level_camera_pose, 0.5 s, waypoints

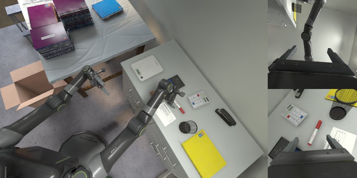R 359 819 216, 60 77 -22, -44 9 -90, 100. L -128 746 261, 67 -23 -71, -12 -97 19, 110. Camera 887, 7 94 34, 100 -7 0
R590705304560577478456509410100 L468687315567477429488403519110

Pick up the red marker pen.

R594716302560577477455509411044
